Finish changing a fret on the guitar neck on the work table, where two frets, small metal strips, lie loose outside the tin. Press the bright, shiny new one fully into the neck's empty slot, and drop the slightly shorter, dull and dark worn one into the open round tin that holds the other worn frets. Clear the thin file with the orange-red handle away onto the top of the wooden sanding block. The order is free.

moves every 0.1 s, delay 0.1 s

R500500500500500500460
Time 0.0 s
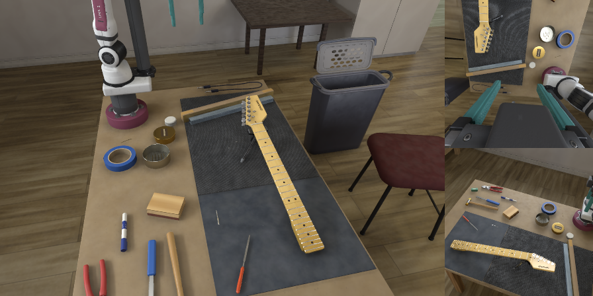C541 R475597519500600500402500482080

R496504498501499501460
R491510496501499502460
R481522492503498503460
R471533487505498504469
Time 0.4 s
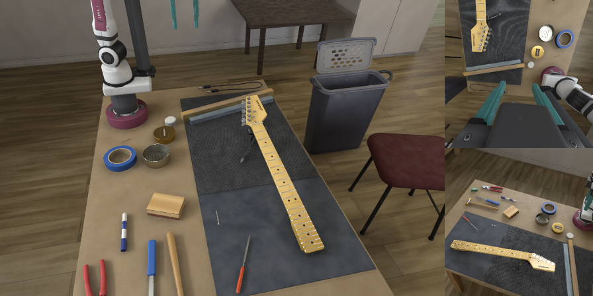C541 R472600518498600502402499480051

R463542484507499504500
R459546483508502503500
R457548483509506502500
R457549483510511502500
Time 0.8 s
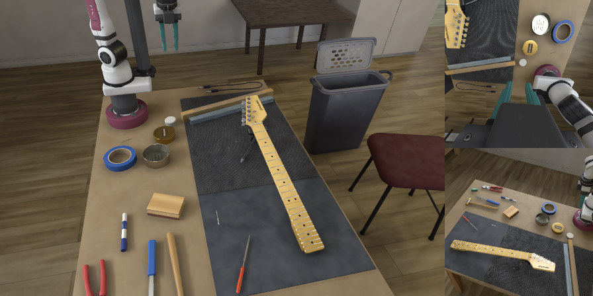C541 R457618512495599513402497481028

R458549483510516501500
R458549483511521500500
R460547483511525499500
R462545484511528498500
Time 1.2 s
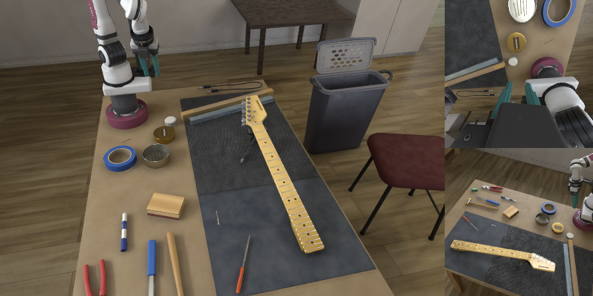C541 R439638505502595530400500505028

R465543485510530498500
R467540485510531498500
R468539484510532497500
R469539483509532496500
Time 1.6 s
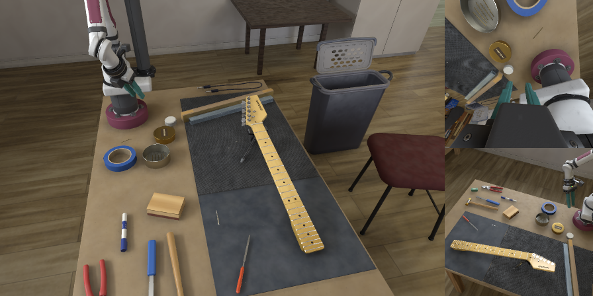C541 R425655499523588542412501547028

R470541484507530496500
R471543484504527497500
R476544486502521498500
R483543491500514500500
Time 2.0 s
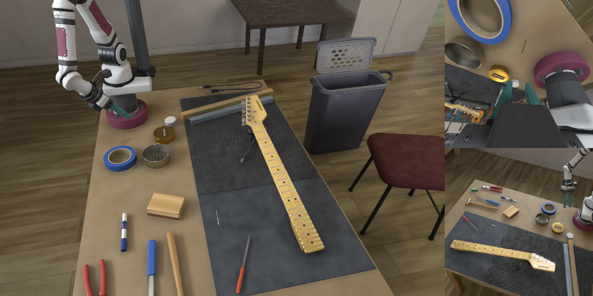C541 R414672493546581536438500579028

R490535496499507501500
R495524498
R498513499
R499506500
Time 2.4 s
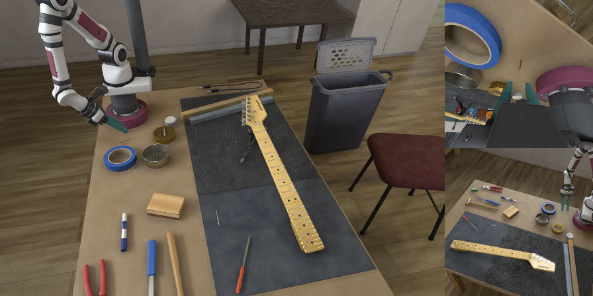C541 R410685491550580532446500584028

hold
hold
R500500499500500500486
R501503499
R501508500
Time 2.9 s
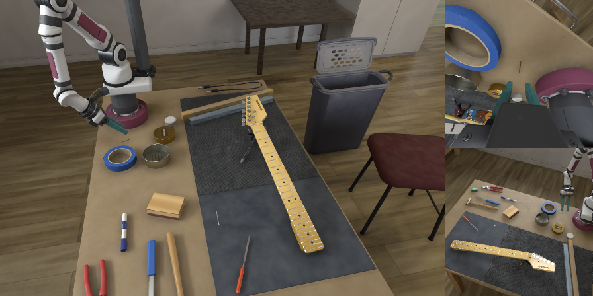C541 R410686491550581532446500584026

R500515500
R500520500
R500520500
R500517500
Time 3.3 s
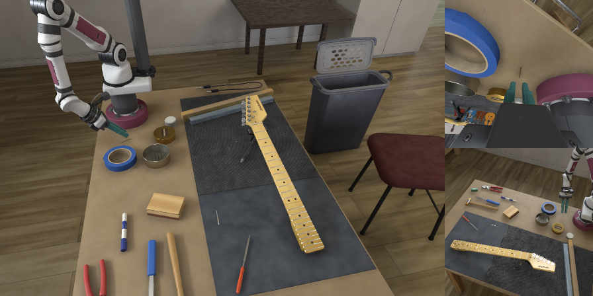C541 R410693491550580532446500584014

R500512500
R500507500
hold
R499501500
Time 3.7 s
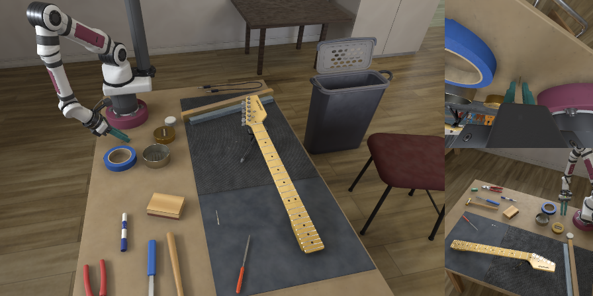C541 R410697491550581532446500584014

hold
hold
R500501500500500501492
hold
hold
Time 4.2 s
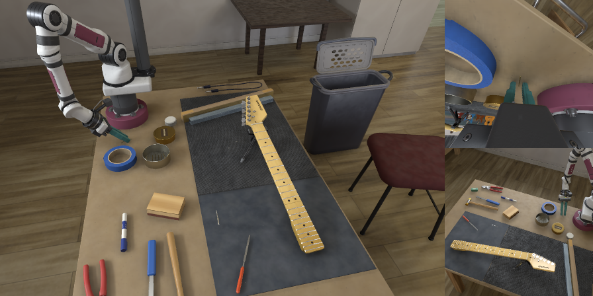C541 R410697491549581532446500584007

hold
hold
hold
R500501500500500500497
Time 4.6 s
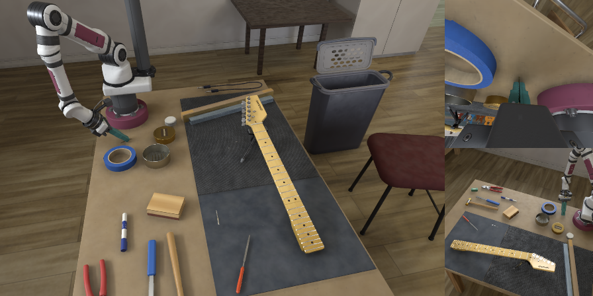C541 R410697491549581532446500584001

hold
hold
hold
R500499500
R500495500
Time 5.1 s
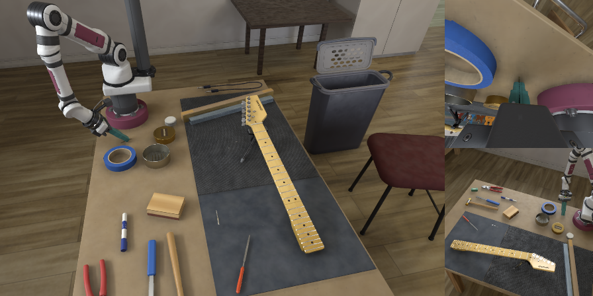C541 R410697491549581532446500584000

R500487500
R500480500
R500474500
R501472501
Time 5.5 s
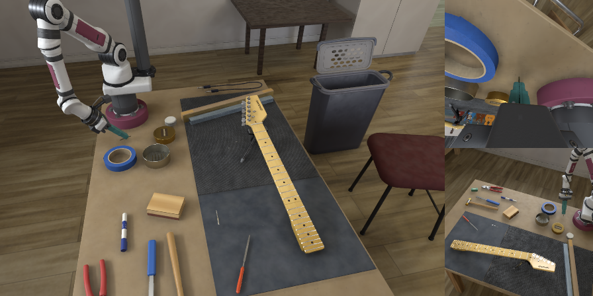C541 R410692491549581532446500584000

R501477501
R500484501
R500492501
hold
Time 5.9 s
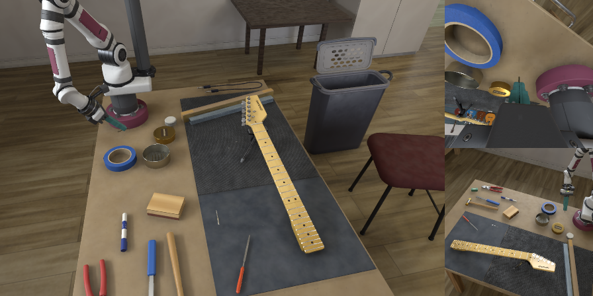C541 R410683491549581531446500584000

hold
hold
R505500495500499500500
R512500489500497500500
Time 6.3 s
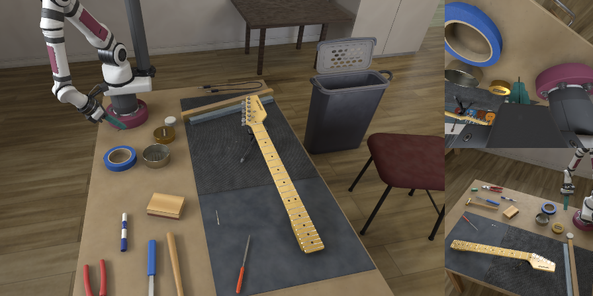C541 R410682491549581532446500584000

R522500480500496501500
R530500473500496501500
R537499468
R542499465
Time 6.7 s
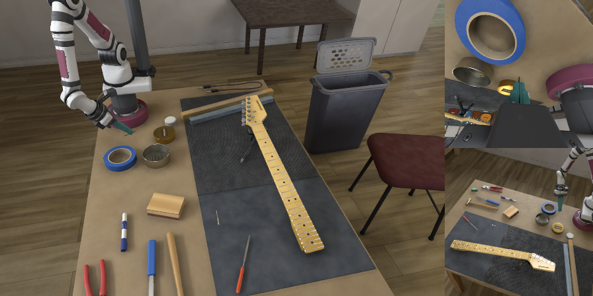C541 R422682481545582536441498580000

R543499464499502499500
R542501466499504498500
R536505471499505497500
R528511478499505497500
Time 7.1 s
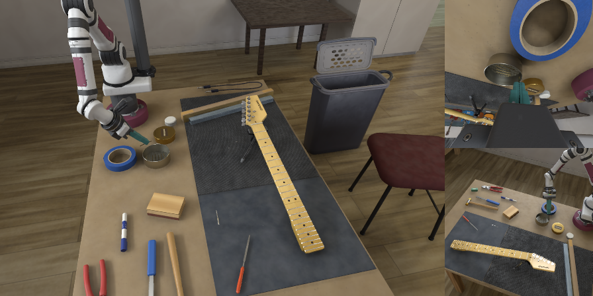C541 R437683468546582535442498582000

R517518486
R508522493499502499518
R502518497
R500512499
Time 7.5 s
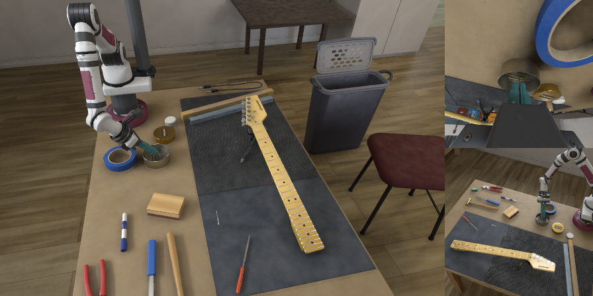C541 R443690463549581533445499584010

R500506499
R500502500
hold
hold
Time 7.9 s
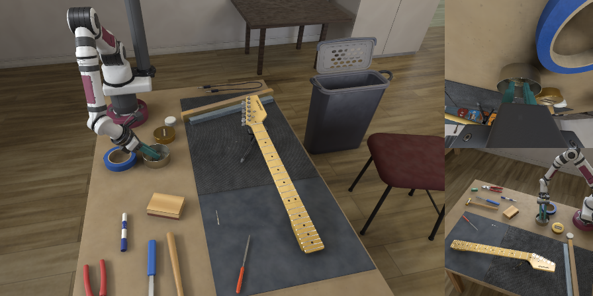C541 R443692463549581532446500584018

hold
R500494500
R500486500
R501473499
R502466498499498500540
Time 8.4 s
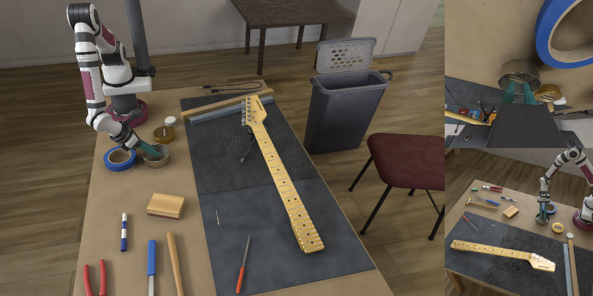C541 R443688463549581532446500584018

R505467493495493502540
R510475486491488505540
R517488477486482507540
R523498469482477508535
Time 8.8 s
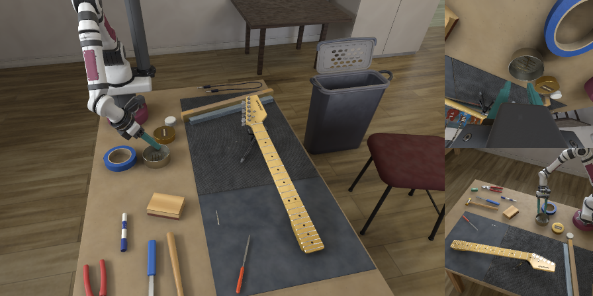C541 R446676459541586529436505577042

R529503463479475509500
R532504458477475509500
R535504454475476508500
R538503451474477506500
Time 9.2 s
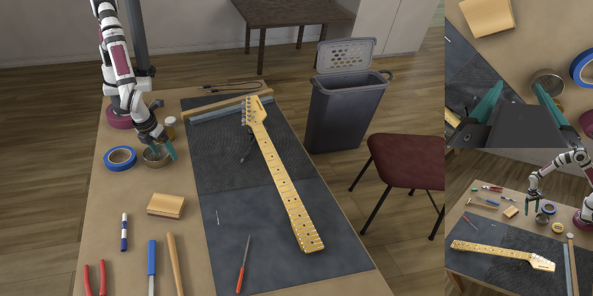C541 R457677443521597513412512547070

R542503448473478505500
R545502445472478505500
R548501443472479504500
R550501442472480503500
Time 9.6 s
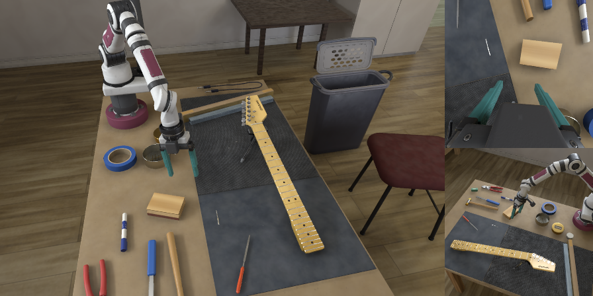C541 R477679419512597479401513507070

R551501442471481501500
R552500442471481500500
R553499442472482498500
R553499443472482497500
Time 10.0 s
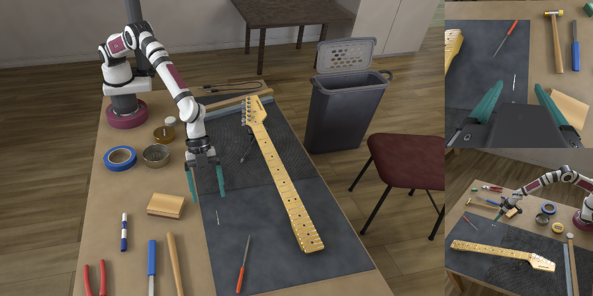C541 R495679398517586452402509480070

R549501447473484496500
R543505455475486495500
R530514469481490496500
R518522481488494497500
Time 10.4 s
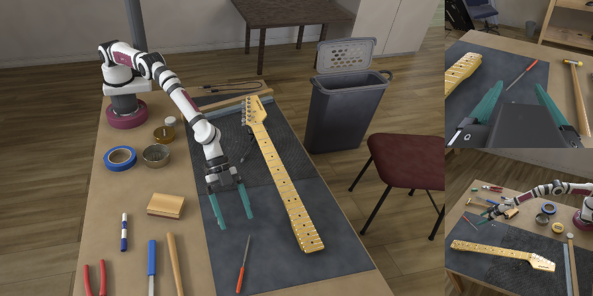C541 R513680378533565431409502458070

R509521490494497498500
R503517495
R500510498
hold
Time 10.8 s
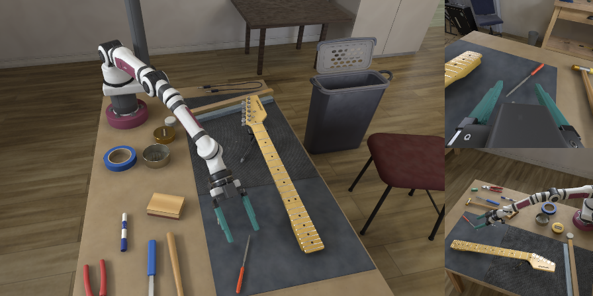C541 R516688375536559428411500455070

hold
hold
R500504500
R500509501
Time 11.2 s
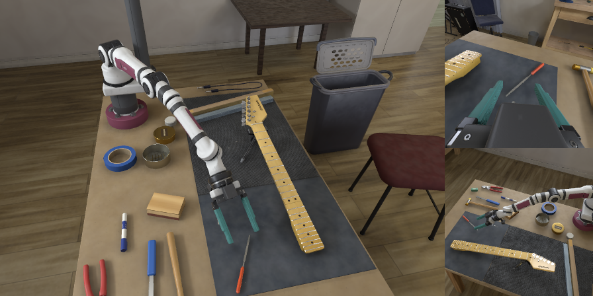C541 R516689375537559428411500455070

R499513501
R499515501
R499513501
R499509501
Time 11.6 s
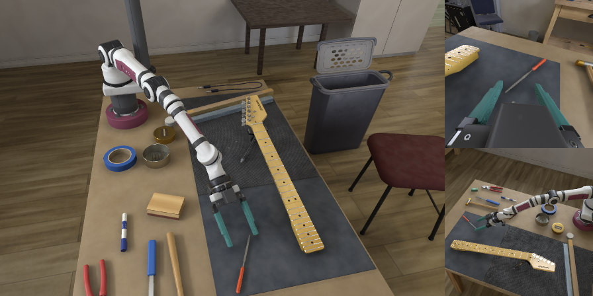C541 R516694375537559428411500455070

R498504499
R496501498
R494500498
R492500498500501500500
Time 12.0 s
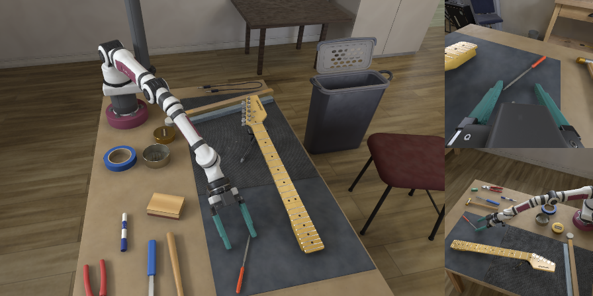C541 R514696375537559428411500455070

R490500498
R489501498501501500500
R488500497501501501500
R487501497501502501500
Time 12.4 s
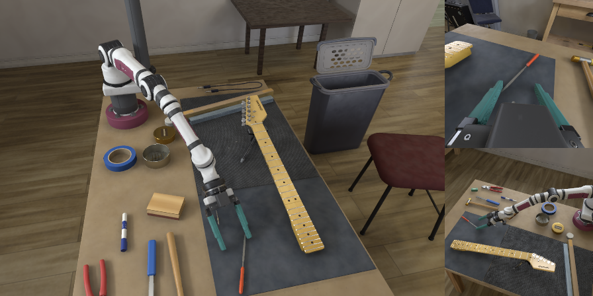C541 R510696374536559428410500456070

R488500498
R488500498501501500460
R490500498501501500460
R493500498500501500460
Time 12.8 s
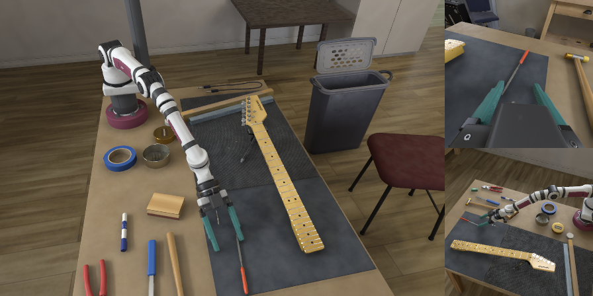C541 R505696373534560428409500458057

R497500499500501500468
hold
hold
hold
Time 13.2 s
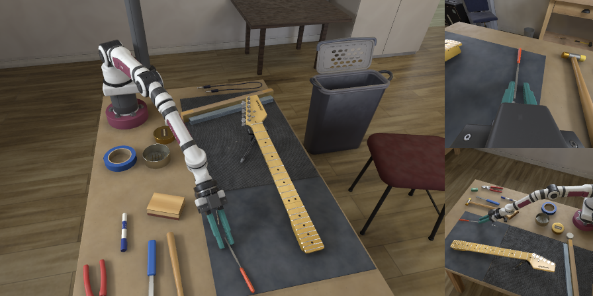C541 R504696373533560427409500458018

hold
R501499498
R502499496500501501500
R503499494500502501500
R505500494500502501500
R506500496501501500500
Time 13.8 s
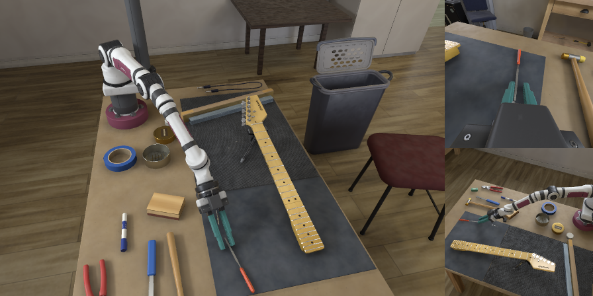C541 R505695371532561427408500460018

R505501498
R503501499
R501500500500500500500
hold
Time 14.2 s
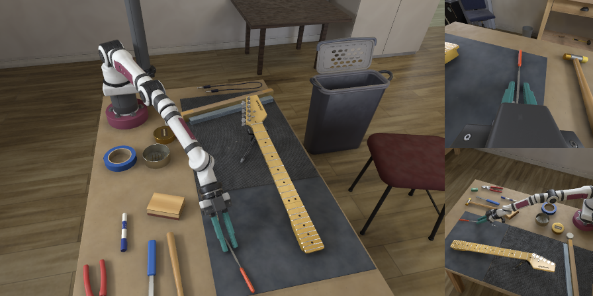C541 R507696370531561427408500461018

R500500500500500500488
hold
hold
hold
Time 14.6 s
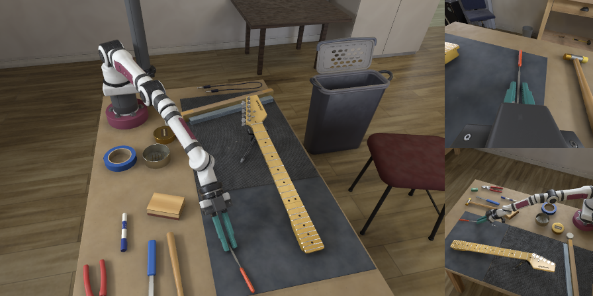C541 R507696370531561427408500461005

R500500500500500500497
hold
hold
R500500500500500500506
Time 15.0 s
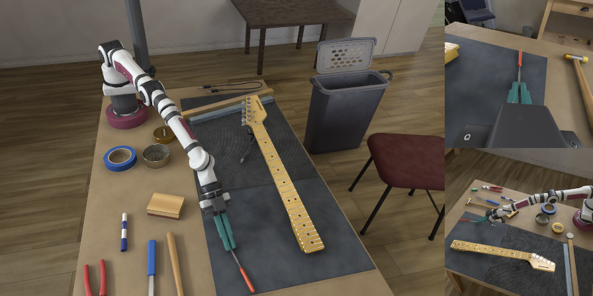C541 R507696370531561427408500461004

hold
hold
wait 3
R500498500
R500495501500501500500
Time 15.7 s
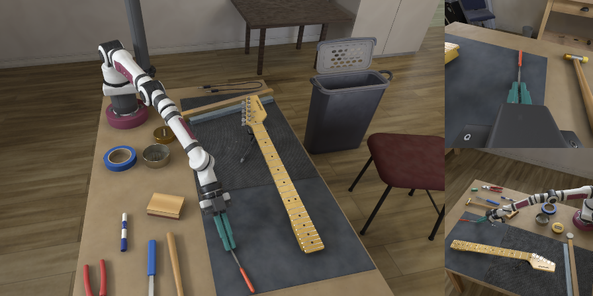C541 R507696370531561428408500461004

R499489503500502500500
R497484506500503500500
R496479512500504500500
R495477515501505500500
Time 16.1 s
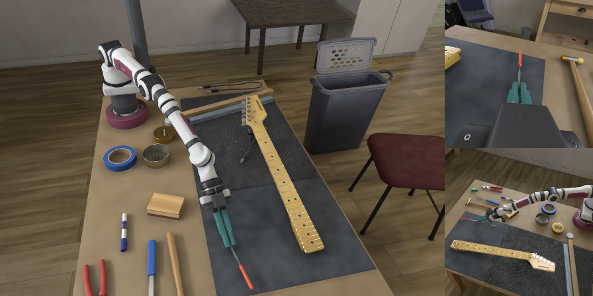C541 R506691372529561426407500463004

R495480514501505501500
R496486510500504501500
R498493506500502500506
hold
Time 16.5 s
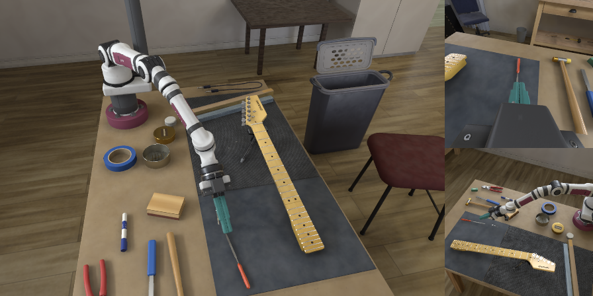C541 R505684376525561425405500468000

hold
R500500500500500500518
R500503499501500500500
R501506497502500501500
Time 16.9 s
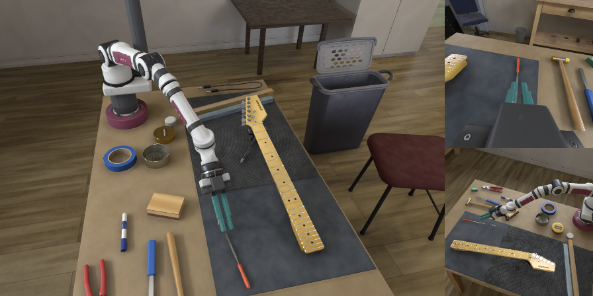C541 R505683377525561425405501469016

R502512496503500502500
R503516496503499502500
R503518497503499501500
R504517498503499501500
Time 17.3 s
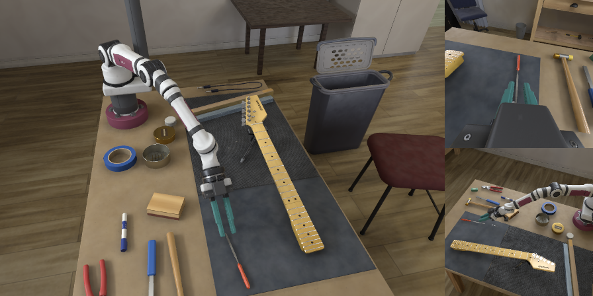C541 R505689376524565428405500468020

R502516499
R501513499
R500509499
R500506500
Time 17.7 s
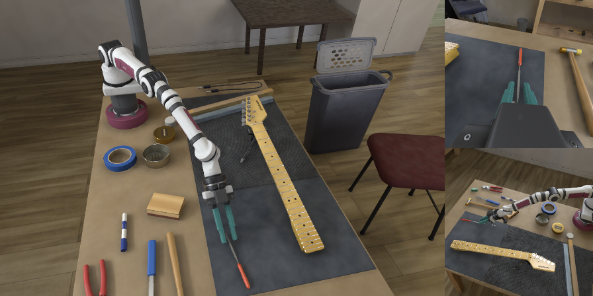C541 R506695375523567430405500468020

R500503500
hold
hold
R500500500500500500486
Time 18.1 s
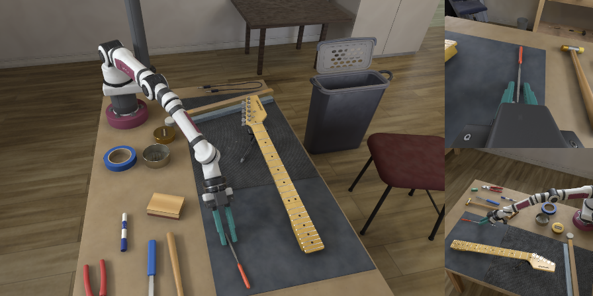C541 R506696375524567429405500468020

hold
hold
hold
hold
R500500500500500500497
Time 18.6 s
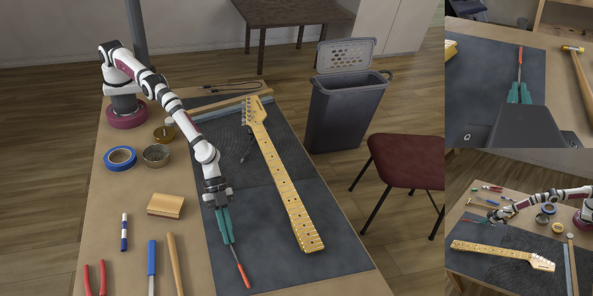C541 R506696375524567429405500468004

hold
hold
R500500500500500500506
hold
hold
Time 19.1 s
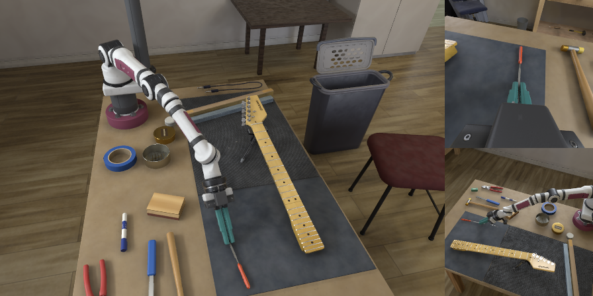C541 R506696375524567429405500468004

hold
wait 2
R501500503
R501500507
R503499513500499500500
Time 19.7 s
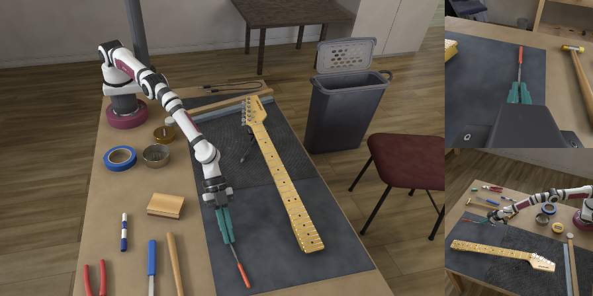C541 R506696376524567429405500468004

R504499519500498500500
R504499523500498500500
R502500525501498500500
R501500528501497500500
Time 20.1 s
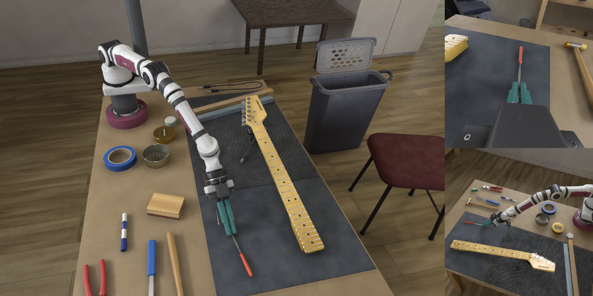C541 R508696383526566430406500466004

R499500530501497501500
R498501532501497501500
R497501533501497500500
R497501530500497500500
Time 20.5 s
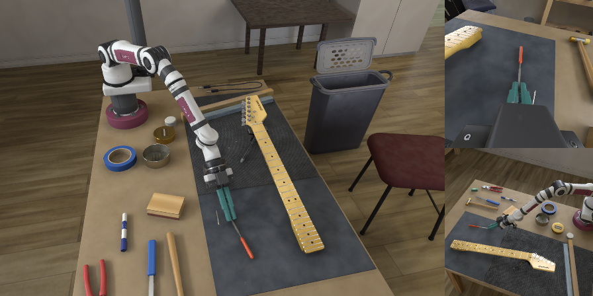C541 R508696398529567431408500461004

R498500525500497500524
R498500515
R498501507
hold
